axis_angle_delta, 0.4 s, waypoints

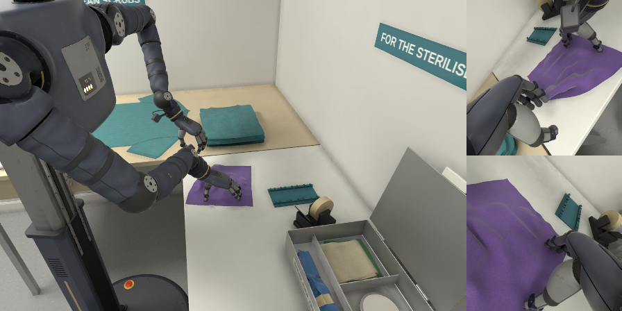R 389 178 864, 2 0 -100, 96 28 2, 96, tips 16 -8 123, 21 104 125, 4 106 126, -12 106 122, -28 102 104. L 258 358 949, 0 0 -100, -98 21 0, 43, tips 16 -18 124, 21 -75 125, 4 -75 125, -13 -76 121, -28 -78 109. Base. Camera 496 -663 1611, -6 83 -56, 100 6 -1

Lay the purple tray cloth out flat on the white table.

right position: 1.8 -3.3 -0.2; rotation: 0.42 0.70 -0.57 0.2; thumb: 0.0 0.0 0.0; index: 0.0 0.1 0.0; middle: 0.0 -0.1 0.0; ring: 0.0 0.0 0.0; little: 0.0 0.2 -0.1
left position: 0.0 0.1 0.0; gripper: 4.2; thumb: 0.0 0.0 0.0; index: 0.0 0.1 0.0; little: 0.0 0.0 0.0
base: 0.0 0.0 0.0
